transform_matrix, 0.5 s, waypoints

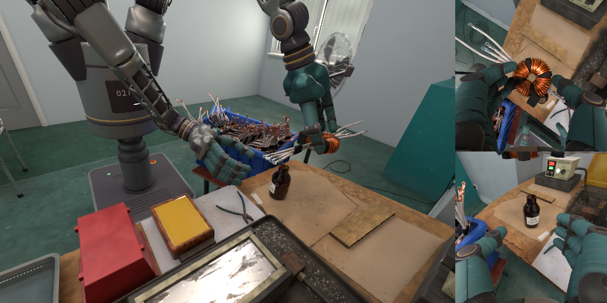R 663 283 115, 74 56 -36, 60 -80 0, 124, tips 0 -78 232, 37 75 235, 0 75 234, -37 75 234. L 836 443 276, 34 33 -88, 54 -83 -11, 113, tips 0 68 232, 37 -47 235, 0 -73 235, -37 -68 235. Camera 1150 -169 558, -69 52 -51, 57 82 6
right matrix: 0.282 0.605 0.745 0.663 0.219 -0.796 0.564 0.283 0.934 0.004 -0.357 0.115; gripper: 0.124; thumb: 0.000 -0.078 0.232; index: 0.037 0.075 0.235; middle: 0.000 0.075 0.234; ring: -0.037 0.075 0.234
left matrix: 0.771 0.542 0.335 0.836 0.441 -0.833 0.334 0.443 0.460 -0.110 -0.881 0.276; gripper: 0.113; thumb: 0.000 0.068 0.232; index: 0.037 -0.047 0.235; middle: 0.000 -0.073 0.235; ring: -0.037 -0.068 0.235

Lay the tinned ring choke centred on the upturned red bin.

right matrix: 0.274 0.604 0.749 0.648 0.211 -0.797 0.565 0.273 0.938 0.003 -0.346 0.123; gripper: 0.125; ring: -0.037 0.076 0.234
left matrix: 0.770 0.542 0.338 0.835 0.439 -0.833 0.336 0.443 0.464 -0.111 -0.879 0.280; gripper: 0.098; thumb: 0.000 0.048 0.230; index: 0.037 -0.034 0.233; middle: 0.000 -0.062 0.234; ring: -0.037 -0.058 0.234
